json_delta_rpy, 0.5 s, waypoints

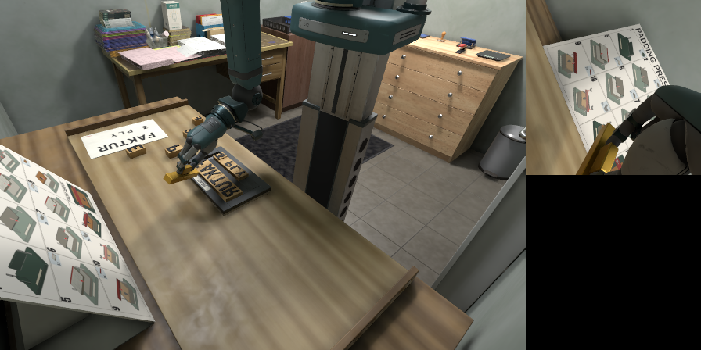R 587 -30 107, 48 -26 -84, 87 25 42, 16, tips 15 25 125, 15 68 125, 7 44 63. Camera 894 470 534, -60 -51 -62, -67 74 4

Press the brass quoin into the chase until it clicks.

{"arm": {"position": {"x": -105.6, "y": -94.4, "z": -22.0}, "rotation": {"roll": 3.5, "pitch": 18.3, "yaw": -14.9}, "grip": 0.00, "thumb": {"thumb_x": 0.0, "thumb_y": 7.7, "thumb_z": -1.5}, "index": {"index_x": 0.8, "index_y": -6.9, "index_z": -1.3}, "middle": {"middle_x": 0.0, "middle_y": 0.0, "middle_z": -0.1}}}
